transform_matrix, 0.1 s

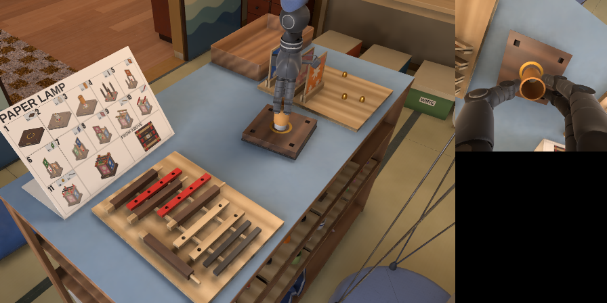R 598 33 122, -1 1 -100, -43 90 2, 36, tips 0 -29 176, 15 28 178, -15 30 178. Base. Camera 140 885 797, 46 -58 -68, -78 -62 0
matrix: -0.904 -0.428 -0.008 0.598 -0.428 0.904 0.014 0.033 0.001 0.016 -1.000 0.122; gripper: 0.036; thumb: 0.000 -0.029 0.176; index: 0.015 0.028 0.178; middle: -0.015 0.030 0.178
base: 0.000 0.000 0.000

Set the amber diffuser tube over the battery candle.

matrix: -0.904 -0.428 -0.006 0.598 -0.428 0.904 0.015 0.032 -0.001 0.016 -1.000 0.113; gripper: 0.021; thumb: 0.000 0.002 0.163; index: 0.015 0.003 0.169; middle: -0.015 0.005 0.169
